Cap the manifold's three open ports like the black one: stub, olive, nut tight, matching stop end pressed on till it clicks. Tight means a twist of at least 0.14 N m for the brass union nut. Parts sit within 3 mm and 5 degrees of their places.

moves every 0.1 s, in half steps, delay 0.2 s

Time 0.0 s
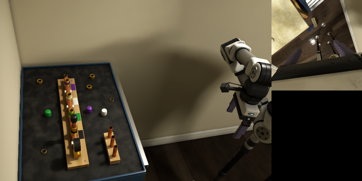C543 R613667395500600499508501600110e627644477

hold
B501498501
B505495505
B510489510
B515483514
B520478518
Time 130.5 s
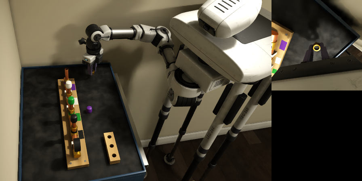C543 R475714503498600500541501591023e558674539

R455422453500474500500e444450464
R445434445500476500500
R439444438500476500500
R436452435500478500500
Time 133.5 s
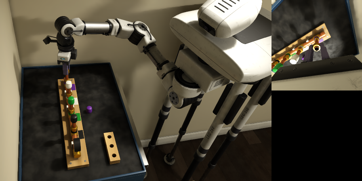C543 R450704477499600500503500600023e528666520

R502538501
R500524500
R500512500
hold
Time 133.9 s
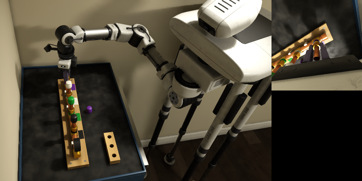C543 R450712477499600500503500600023e528669522

R500504500
hold
R500504500500502500500
R500504500500516500500
R500502500500534500500e504488500
R500502500500564500500
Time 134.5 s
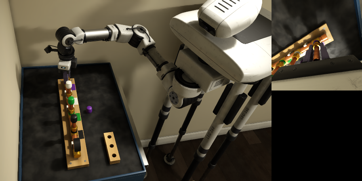C543 R450712477499600500508500600023e528669522

R500502500500590500500
R500502500500602500500
R500502500500604500500
R500502500500604500500
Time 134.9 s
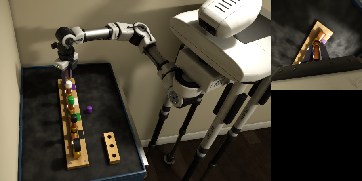C543 R450712477499600500563501578023e529665521

R500502500500606500500
R500502500500606500500e503488497
R500502500500604500500e502500501
R500502500500604500500
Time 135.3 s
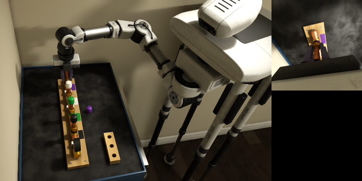C543 R450712477499600500600501500023e530662520

R500502500500604500500e502500501
R500502500500604500500e501506503
R500502500500604500500
R502502501500606500500e499506502
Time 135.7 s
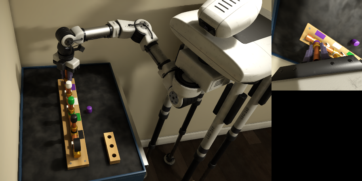C543 R450712477499600500577501437023e530662520

R502502501500606500500
R502502501500604500500e503492499
R502502501500604500500e498508504
R500502500500604500500
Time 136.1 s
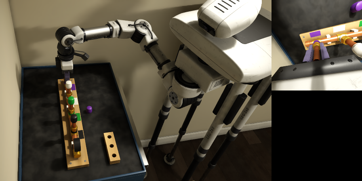C543 R450713477499600500500500400023e530661520

R500502500500604500500
R502502501500606500500e499506502
R502502501500606500500
R502502501500604500500e503494499
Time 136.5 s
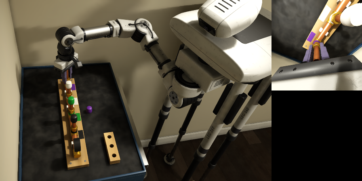C543 R450713477499600500436499423023e530661520

R500502500500604500500e499504502
R500502500500604500500e498508504
R500502500500604500500
R500502500500604500500
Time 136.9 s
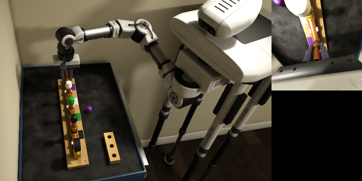C543 R450713477499600500400499491023e530661520

R500502500500598500515e502502501
R500502500500562500511
Re498510504
hold
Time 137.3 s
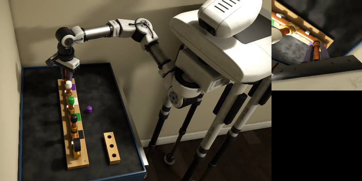C543 R450713477499600500416499554030e531660520

R501500498500500500500
hold
R500500500500492500500
R500500500500454500500
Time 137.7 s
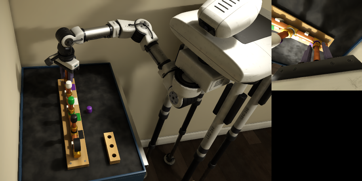C543 R450713477499600500417499555034e530661520

R500500500500416500500
R500500500500398500500
R500500500500394500500
R499500502500392500500
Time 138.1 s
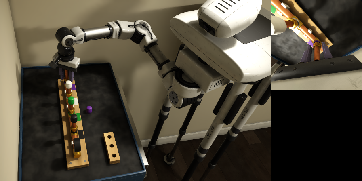C543 R451713477499600500400499506034e530664521

R500500500500392500500
R500500500500394500500
R500500500500394500500
R500500500500394500500e494526504
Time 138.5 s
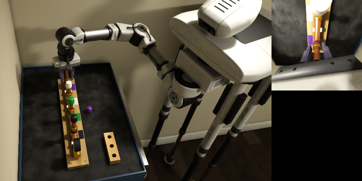C543 R450713477499600500427499432034e528668522

R500500500500392500500
R500502500500392500500
R500500500500394500500e503490499
R500500500500394500500
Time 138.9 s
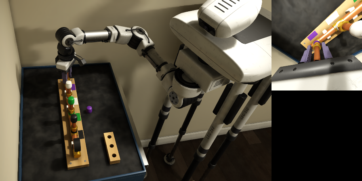C543 R450713477499600500509500400034e527673522

R500500500500394500500
R498500499500392500500
R500500500500392500500e504490500
R500500500500394500500
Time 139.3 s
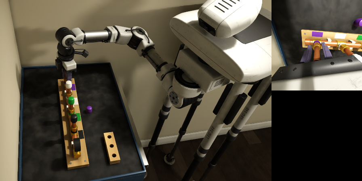C543 R450713477499600500571501430034e527673522

R502500501500394500500
R500500500498394499500
R500500500500394500500e502496501
R498500499500392500500e505480498
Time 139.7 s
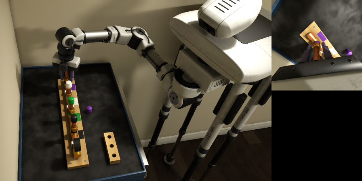C543 R451713477499600500600501503034e527674522

R500500500500392500500
R500500500500394500500
R500500500500394500500e500498500
R500500500500394500500e503488499
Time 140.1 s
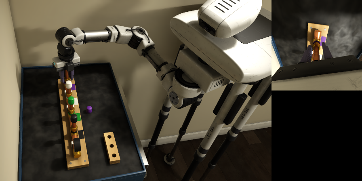C543 R450713477499600500559501580034e527673522

R500500500500400500500
R500500500500438500500
R500500500500478500500
hold
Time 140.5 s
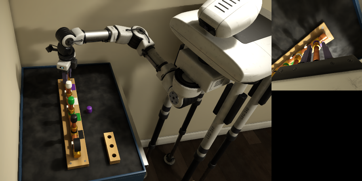C543 R450713477499600500506500600034e527672522

R500500500500500500466
hold
hold
hold
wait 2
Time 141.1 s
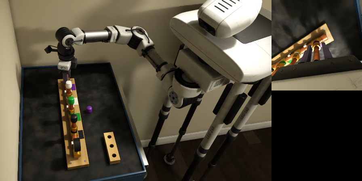C543 R450713477499600500505500600032e527672522

hold
hold
R502500501500546500500
R500500500500590500500
R500500500500606500500
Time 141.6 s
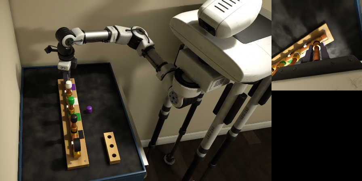C543 R450713477499600500510500600023e528672522

R500500500500608500500
R500500500500608500500
R500500500500608500500e509472495
R500500500500606500500
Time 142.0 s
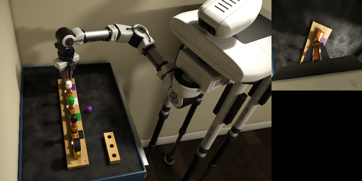C543 R450713477499600500578501563023e529668522

R500500500500606500500
R500500500498608499500
R500500500500608500500
R500500500500608500500e499502502
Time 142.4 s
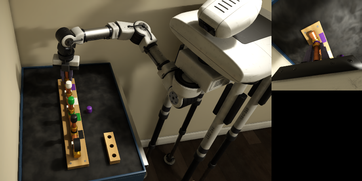C543 R450713477499600500597501477023e530662520

R500500500500608500500
R500500500500608500500e503494499
R500500500500608500500e500502500
R500500500500606500500
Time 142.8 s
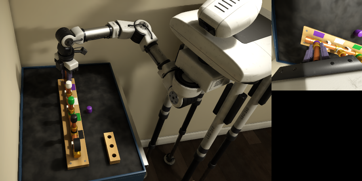C543 R450713477499600500550501414023e530661520

R500500500500606500500e501504503
R500500500500608500500e498510504
R500500500500608500500
R500500500500608500500e504500502
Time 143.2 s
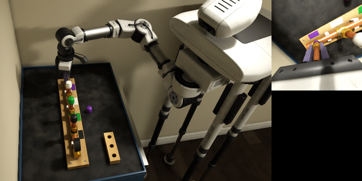C543 R450713477499600500482500402023e530662520

R500500500500608500500e501506503
R500500500500608500500
R500500500500608500500e503494499
R500500500500608500500e501506503
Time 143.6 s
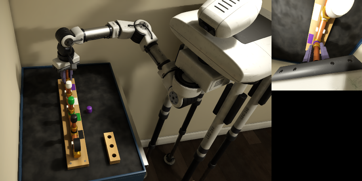C543 R450713477499600500416499445023e530661520

R500500500500606500500
R500500500500606500500
R500500500500600500514e503502503
R500500500500564500511
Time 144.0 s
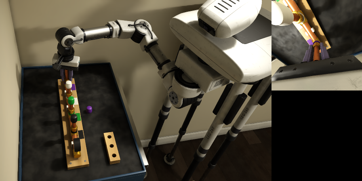C543 R450713477499600500403499522023e531659519

hold
hold
R500502500500492500500
R500502500500456500500e498518506
